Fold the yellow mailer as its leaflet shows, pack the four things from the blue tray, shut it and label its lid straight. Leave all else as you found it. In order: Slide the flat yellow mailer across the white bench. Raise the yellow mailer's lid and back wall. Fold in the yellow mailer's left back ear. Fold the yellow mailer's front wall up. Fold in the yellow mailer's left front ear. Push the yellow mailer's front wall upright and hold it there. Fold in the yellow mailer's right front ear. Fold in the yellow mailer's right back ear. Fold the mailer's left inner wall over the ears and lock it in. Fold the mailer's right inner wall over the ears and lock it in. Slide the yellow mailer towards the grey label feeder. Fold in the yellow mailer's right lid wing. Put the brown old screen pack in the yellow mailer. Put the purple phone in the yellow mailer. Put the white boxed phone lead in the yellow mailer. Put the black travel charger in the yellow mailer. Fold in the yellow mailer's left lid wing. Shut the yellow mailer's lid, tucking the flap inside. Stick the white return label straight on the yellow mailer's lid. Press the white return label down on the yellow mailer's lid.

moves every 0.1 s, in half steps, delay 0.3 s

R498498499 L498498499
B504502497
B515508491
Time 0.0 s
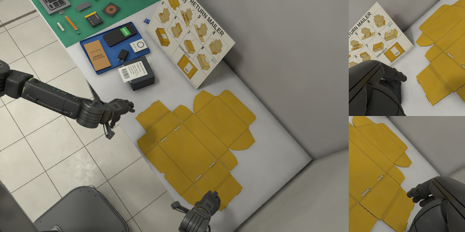C568 R552754267500600500571500570081t513490603i518589604m503590605r489590602l476588586e495703187 L477741340500600500428500430081t513510603i518411604m503410605r489410602l476412586e388684344

B528515482
B538520476
B543522473
B542521474
B534517478
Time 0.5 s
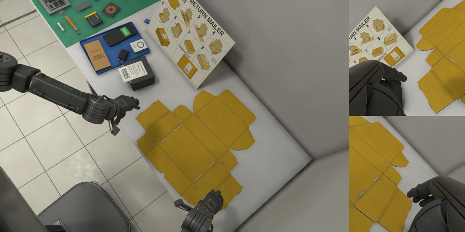C568 R555753269500600500574500567081t513490603i518589604m503590605r489590602l476588586e496703192 L483740345500600501426500433081t513510603i518411604m503410605r489410602l476412586e393684352

B522512485
B509505494
hold
hold
hold
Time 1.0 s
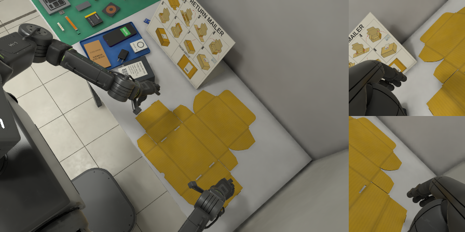C568 R565754279500600499579501561081t513490603i518589604m503590605r489590602l476588586e499703205 L500742361500600499421499439081t513510603i518411604m503410605r489410602l476412586e410684374

hold
hold
hold
hold
hold
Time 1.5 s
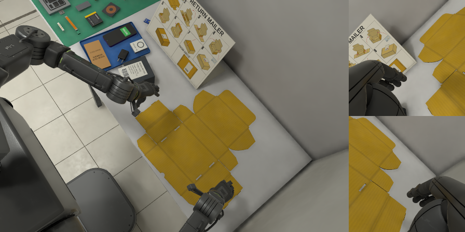C568 R565754278500600500579500561081t513490603i518589604m503590605r489590602l476588586e499703206 L499741359500600500421500439081t513510603i518411604m503410605r489410602l476412586e411684374

hold
hold
hold
E503501
E519504
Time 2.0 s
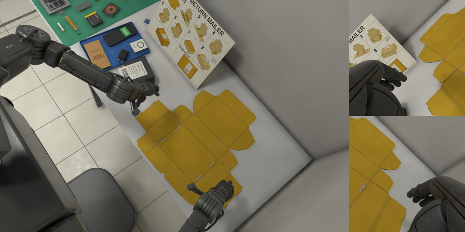C568 R565754278500600500579500561081t513490603i518589604m503590605r489590602l476588586e499703206 L499741359500600500421500439081t513510603i518411604m503410605r489410602l476412586e411684374

E542509
E559513
E556513
hold
hold
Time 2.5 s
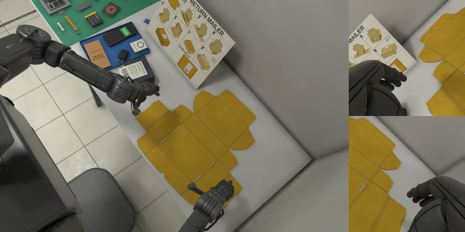C568 R565754278500600500579500561081t513490603i518589604m503590605r489590602l476588586e499703206 L499741360500600500421500439081t513510603i518411604m503410605r489410602l476412586e411684374

hold
hold
hold
hold
hold
R529482519494500500500t500504501i500496501m500496500r500496500l500497502 L523496513502500507500t500496501i500504501m500504500r500505500l500503502
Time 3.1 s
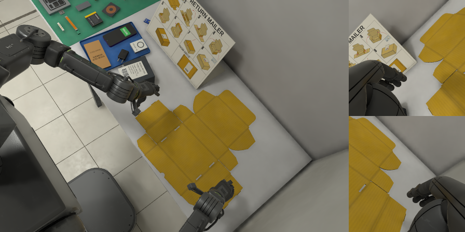C568 R565754278500600500579500561081t513490603i518589604m503590605r489590602l476588586e499703206 L499741360500600500421500439081t513510603i518411604m503410605r489410602l476412586e411684374

R559466542489500500500t500510501i500490501m500490500r500490500l500493504 L548494528503500511500t500490501i500510501m500510500r500510500l500507504
R587452560483498500500t500510501i500487501m500488500r500488500l500491504 L569492540505500515500t500489501i500513501m500512500r500512500l500509504
R597446567480498501500t500512500i500489500m500488500r500488500l501490504 L579492544505502518500t500488500i500511500m500512500r500512500l501510504
R598444568480498501500t500504500i500499500m500499500r500495500l501496502 L579490544505502518500t500495500i500501500m500501500r500505500l500505502
R594444567479500499500t500515500i500494500m500497500r500496500l500496501 L576488542505502518500t500484500i500507500m500504500r500504500l500504501
R581448557480500498500t500503500i500498500m500497500 L565488536505500518500t500499500i500499500m500501500
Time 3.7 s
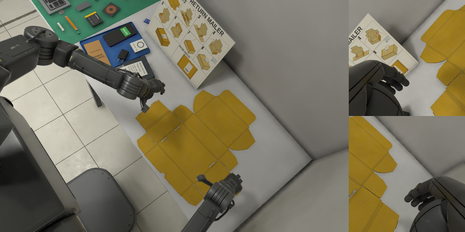C568 R574749284500600494579504561066t513500605i518577606m503579605r490579602l476579590e506702213 L506741364494600502421496439065t513500605i518423606m503421605r490421602l476420590e417683373

R561458546482498499500t500510500i500495500 L550490528505500518500t500489499i500506500m500505500
R538472530487498499500t500496500i500501500 L533492517t500505500i500500499m500502500
Ri500501500m500499500 Lt500504500
Li500498500
hold
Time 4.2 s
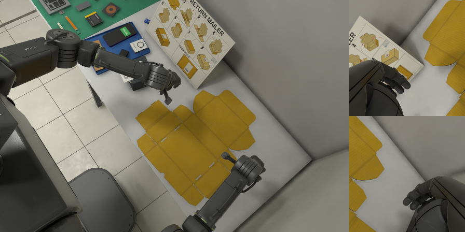C568 R591740295499598480578513561048t513511605i518571606m503573605r490573602l477574591e521694233 L520739372480598504422487439048t513488605i518429606m503427605r490427602l477426591e434680370

R499496499
hold
L497500500
R499504499e502504504 L497506500e506500503
R497516500e502516504 L497516500e506510503
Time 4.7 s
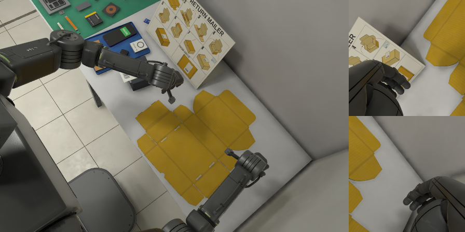C568 R593739297500598478578514561054t512506605i518573606m503573605r490573602l477574591e523691237 L521739373479598505422486439054t513493605i518427605m503427605r490427602l477426591e437679369

R496530499e502532504 L497530500e504528501
R496546499e502544504 L497546497e504544498
R499560499e500552506 L499560499e504556496
R499566499e499556507 L499566499e505560494
R499562499e500556506 L499564499e504560496
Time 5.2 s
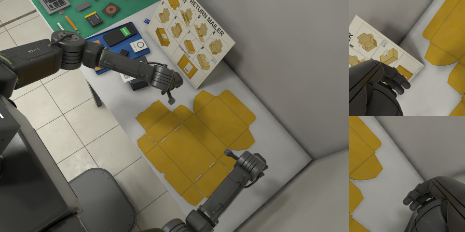C568 R593742297500598478578514561054t512506605i518573606m503573605r490573602l477574591e523693237 L521742373479598505422486439054t513493605i518427605m503427605r490427602l477426591e438681369

R497558500e500556506 L497558500e503558497
R496556499e502556504 L496556499e503558497
R496556499e502554504 L496556499e503556497
R499552499e502552504 L497554500e504554498
R499552499e502552504 L497554500e504554498
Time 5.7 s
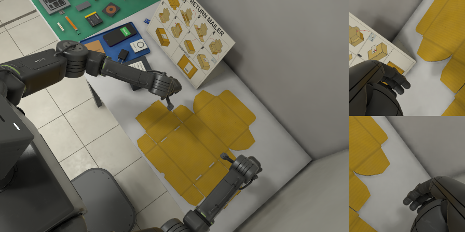C568 R593755297500598478578514561054t512506605i518573606m503573605r490573602l477574591e523704238 L521755373479598505422486439054t513493605i518427605m503427605r490427602l477426591e438692369

R499552499e502554504 L499552499e504554498
R497552500e502554504 L499552499e504556498
R497554500e502554504 L499554499e504556498
R499554499e502554504 L497554500e504556498
R499554499e502554504 L497554500e504556498
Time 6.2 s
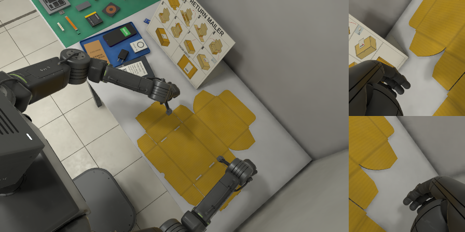C568 R593766297500598478578514561054t512506605i518573606m503573605r490573602l477574591e523715238 L521766373479598505422486439054t513493605i518427605m503427605r490427602l477426591e438703369

R499554499e502554504 L497554500e504556498
R497548500e503554503 L499548499e503554500
R497538500e503550503 L499538499e503548503
R499522499e503534503 L499524499e503534503
R499510499
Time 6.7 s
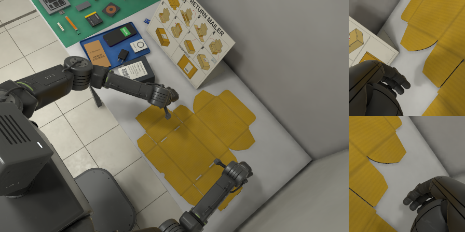C568 R593777297500598478578514561054t512506605i518573606m503573605r490573602l477574591e523727238 L521777373479598505422486439054t513493605i518427605m503427605r490427602l477426591e438714369

hold
L497500500
hold
hold
R496526499 L497526500
R496550499499500499500 L497550497501502501500
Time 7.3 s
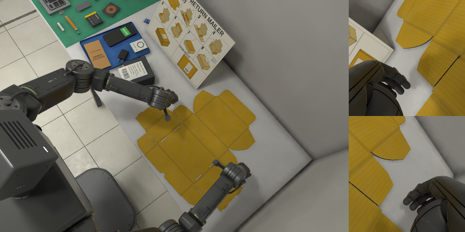C568 R593781297500598478578514561054t512506605i518573606m503573605r490573602l477574591e523733237 L521781373479598505422486439054t513493605i518427605m503427605r490427602l477426591e438720369

R494554497 L497556497
R496544499 L497546497
R496532499 L496532499
R496524496 L496524499
R497516497 L496516499
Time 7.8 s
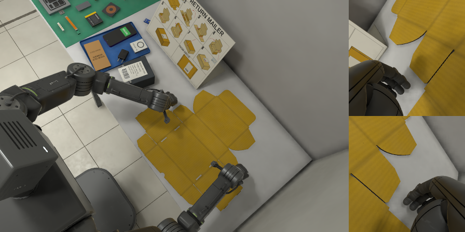C568 R592788296500597477578514561054t512506605i518573606m503573605r490573602l477574591e522734239 L521788373478597506422486440054t513493605i518427605m503427605r490427602l477426591e439723367

hold
hold
L499504499
Li500501500
hold
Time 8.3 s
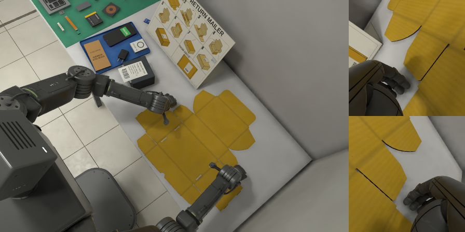C568 R592791296500597478578514561054t512506605i517573606m503573605r490573602l477574591e521735239 L520791372479597506421486440054t513493605i517427605m503427605r490427602l477426591e439724366

R497504497 L496504499i501501500
R490506490 L488504492
R478506482 L478506485
R457506479i501499500 L460506484
R434506476 L444506486
R420506480i501495500 L430506492i501504501
R415506483i501495500 L428506498i501505501
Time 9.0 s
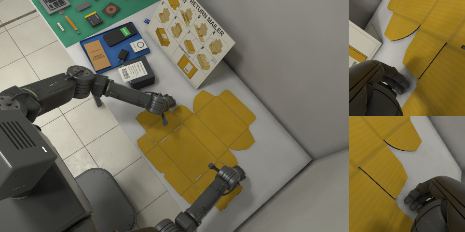C568 R591791295501598478578513561055t512506605i517576605m503573605r490573602l477574591e521735238 L519791371479598506421487440055t513493605i517425605m503427605r490427602l477426591e438725366

R415506486i501494500 L426506499e443498526
R415506486 L428506501i500506500e444494524
R415506486 L428508501i499506500
R415506486 L428508501
R413504484 L428506501
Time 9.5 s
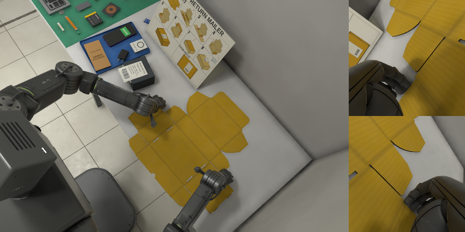C568 R576791292501598478578512561054t513506605i517573605m503573605r490573602l477574591e513742228 L507791370480598507421488440055t513494605i519426606m503427605r490427602l477426591e427726370

R412504486i502496501 L428506501
R413504487 L428506501
R416506487 L429506499
R429506488 L441506499
R445506492i501497500 L453506500
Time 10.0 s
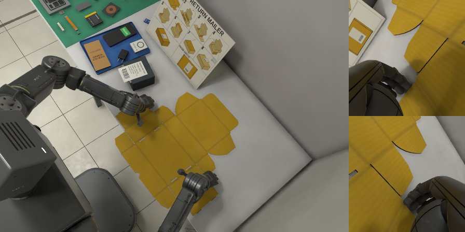C568 R560791289502598478578512561054t513506605i518572605m503573605r490573602l477574591e505746220 L494791370480598506421488440053t513494605i518428605m503427605r490427602l477426591e415724374

R464506494i501498500 L470506499
hold
Li500502500
hold
hold
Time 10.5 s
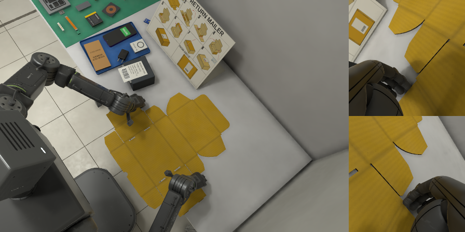C568 R549791288501598478578512561054t513506605i518572605m503573605r490573602l477574591e498748215 L485791370480598506421487440053t513494605i518428605m503427605r490427602l477426591e406723376

R497490500 L496490502i499502500
R499472501500500503500t500501500i501495500m500497500r500497500l500496500 L499476504496496502500
R496446502508494497500t500503500i500494500m500495500r500495500l500494500 L500462506489488498500
R487426502520486491500i499495500m500495500r500495500l500494500e506486459 L500456506479478491500i500499500
R462432505529480486500t500503500i499495500m500495500r500495500l500494500 L497456503470472488500i501498500
R437448509534478485500t500503500i500495500m500495500r500495500l500494500 L496458502466468487500
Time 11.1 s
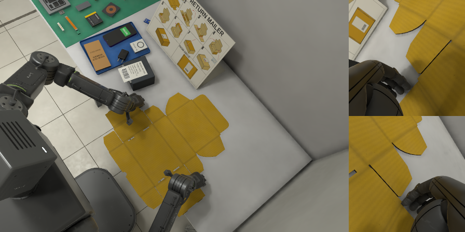C568 R549788288501598479578513561050t513507605i518568605m503570605r490570602l477570592e498748215 L485789371479598504422486439053t513494605i517430605m503427605r490427602l477426591e405722377

R416470517534478485500t500504500i500495500m500495500r500495500l500494500 L496460504464468485500e476476513
R404486520534478485500t500504500i500495500m500495500r500495500l500494500 L497460506464466485500
R402496523534478485500t500504500i500495500m500495500r500495500l500494500 L499460507464466485500
R400500521536478485500t500505500i500495500m500495500r500495500l500495500 L500460506464466485500
R400502521536476485500t500505500i500495500m500495500r500495500l500495500 L504462507464466485500
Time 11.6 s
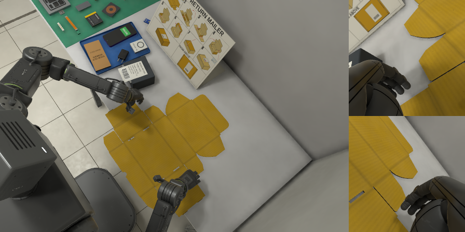C568 R539779291511599498570494571038t513512605i518561605m503563605r490564602l476562592e494747206 L485781371488598481433478429053t513494605i518428605m503427605r490427602l477426591e402719379

R399504520536476485500t500506500i500495500m500495500r500495500l501495500 L509466508464466485500
R402504520535476483500t500506500i500495500m500495500r500495500l501495500 L514470511464466485500
R402504520534478485500t500506500i500495500m500495500r500495500l500495500 L520476514466466484500
R402504520534478485500t500506500i500495500m500495500r500495500 L524484515466466484500
R402506520535478483500t500506500i500496500m500494500r500495500l500498500 L527490518466466484500
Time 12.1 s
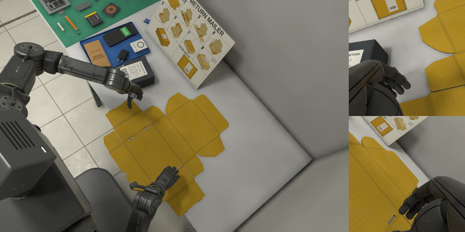C568 R520779296520595524556469577023t513519605i518553605m504555605r490556602l477553592e480746196 L486774372505590457448465422053t513494605i518428605m503427605r490427602l477426591e397715380

R402512523535476483500t500506500r500496500 L530496518464466485500
R406520524535476483500t500507500r500497500 L532502516464466485500
R414536527535476483500t500506498i500497499m500498499 L532506516464466485500
R424550528535476486500t500503500i500499500m500499500 L532508516466466484500
R440552523535476486500t500501500 L532508516466466484500
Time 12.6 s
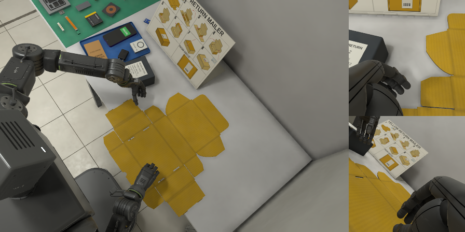C568 R501780301525584548540446574007t513528605i518547605m504547606r490548602l477549592e462745192 L492771375526576440462451422053t513494605i518428605m503427605r490427602l477426591e396716380

R454548517532478486500i500501500 L530508515466466484500
R473538508524484489500 L530508515464466485500
R486528503m500501500 L532508513464466485500
R494522500507496498500 L530510512464466485500
R497518497 L530510512464464485500
